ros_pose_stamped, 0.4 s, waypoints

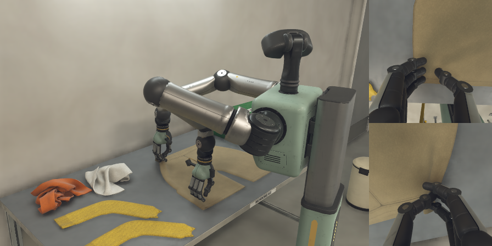R 652 -87 44, 0 0 -100, 49 87 0, 0, tips 0 4 140, 23 -6 141, 0 13 148, -23 -6 141. L 332 94 32, 1 1 -100, -29 -96 -1, 17, tips 0 18 145, 23 -17 146, 0 -17 147, -23 -17 146. Base. Camera -264 1267 814, 48 -81 -34, -86 -51 2
right_pose: {position: {x: 0.6523, y: -0.0874, z: 0.0437}, orientation: {x: 0.252, y: 0.968, z: 0.002, w: 0.001}}
right_gripper: {position: 0.0000}
right_thumb: {thumb_x: 0.0000, thumb_y: 0.0040, thumb_z: 0.1396}
right_index: {index_x: 0.0230, index_y: -0.0061, index_z: 0.1413}
right_middle: {middle_x: 0.0000, middle_y: 0.0127, middle_z: 0.1484}
right_ring: {ring_x: -0.0230, ring_y: -0.0062, ring_z: 0.1413}
left_pose: {position: {x: 0.3321, y: 0.0936, z: 0.0323}, orientation: {x: -0.989, y: 0.145, z: -0.006, w: 0.005}}
left_gripper: {position: 0.0171}
left_thumb: {thumb_x: 0.0000, thumb_y: 0.0179, thumb_z: 0.1450}
left_index: {index_x: 0.0230, index_y: -0.0167, index_z: 0.1464}
left_middle: {middle_x: 0.0000, middle_y: -0.0169, middle_z: 0.1465}
left_ring: {ring_x: -0.0230, ring_y: -0.0165, ring_z: 0.1463}
base: {forward: 0.0000, left: 0.0000, turn_left: 0.000}

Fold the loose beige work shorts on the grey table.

right_pose: {position: {x: 0.6523, y: -0.0871, z: 0.0436}, orientation: {x: 0.249, y: 0.968, z: 0.002, w: 0.002}}
right_thumb: {thumb_x: 0.0000, thumb_y: 0.0161, thumb_z: 0.1316}
right_index: {index_x: 0.0230, index_y: -0.0073, index_z: 0.1408}
right_middle: {middle_x: 0.0000, middle_y: -0.0094, middle_z: 0.1397}
right_ring: {ring_x: -0.0230, ring_y: -0.0076, ring_z: 0.1404}
left_pose: {position: {x: 0.3326, y: 0.0919, z: 0.0327}, orientation: {x: -0.989, y: 0.145, z: -0.006, w: 0.005}}
left_gripper: {position: 0.0257}
left_thumb: {thumb_x: 0.0000, thumb_y: 0.0232, thumb_z: 0.1450}
left_index: {index_x: 0.0230, index_y: -0.0222, index_z: 0.1464}
left_middle: {middle_x: 0.0000, middle_y: -0.0215, middle_z: 0.1465}
left_ring: {ring_x: -0.0230, ring_y: -0.0221, ring_z: 0.1464}
base: {forward: -0.0001, left: -0.0004, turn_left: 0.000}
